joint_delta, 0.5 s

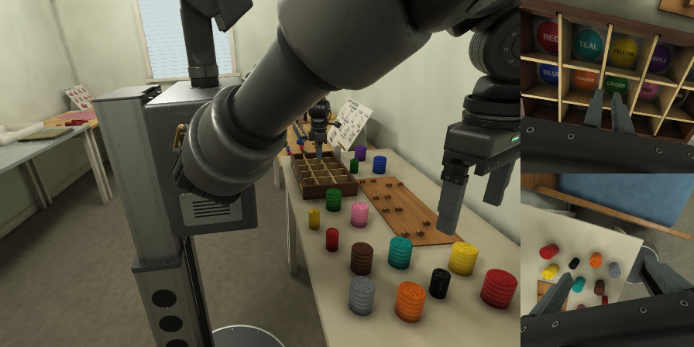R joints 149 46 -130 120 -79 36 -142, 419 -360 343, 0 0 -100, -90 -43 0, 110. L joints 105 67 -116 102 -77 3 118, 453 502 100, 0 0 -100, -10 -99 0, 14. Torso joints 720. Base. Camera 110 -680 571, 6 91 -41, 99 -10 -7

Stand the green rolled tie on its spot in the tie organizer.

R501500500499499502499500 L527387463662546485543540 T499 B500500500
